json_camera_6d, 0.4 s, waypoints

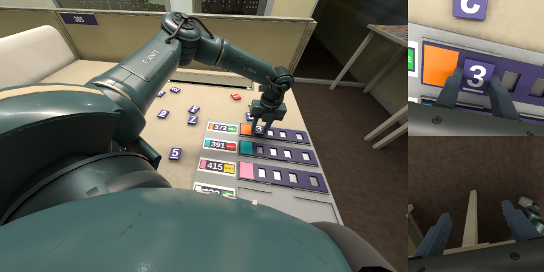R 570 144 338, 1 65 76, -18 75 -64, 72. L 224 -30 588, 1 65 76, 98 13 -12, 37. Base. Head 42 49. Camera 460, 0 -65 -76
{"right": {"position": [0.570, 0.144, 0.338], "rotation": [0.984, 0.130, -0.121, -0.177, 0.749, -0.639], "gripper": 0.072}, "left": {"position": [0.224, -0.030, 0.588], "rotation": [0.183, -0.747, 0.639, 0.983, 0.135, -0.125], "gripper": 0.037}, "base": [0.000, 0.000, 0.000], "head": [0.736, 0.864]}

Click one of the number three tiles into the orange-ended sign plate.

{"right": {"position": [0.569, 0.143, 0.337], "rotation": [0.984, 0.129, -0.121, -0.177, 0.749, -0.638], "gripper": 0.072}, "left": {"position": [0.224, -0.032, 0.586], "rotation": [0.183, -0.747, 0.639, 0.983, 0.135, -0.124], "gripper": 0.000}, "base": [0.000, 0.000, 0.000], "head": [0.734, 0.863]}
